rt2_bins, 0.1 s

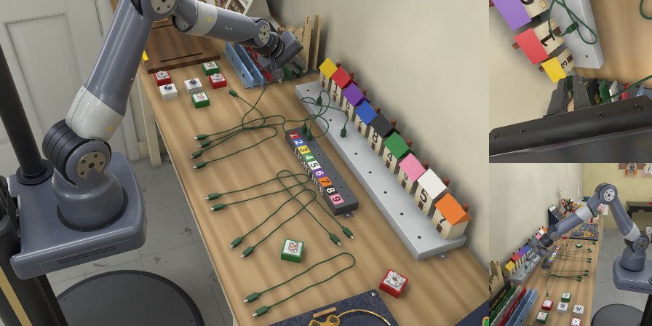R 674 229 994, 68 18 -71, -74 10 -67, 11. Base. Camera 117 -913 1848, 24 68 -70, 94 -33 0

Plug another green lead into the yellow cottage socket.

0 130 129 129 138 132 118 255 128 128 128
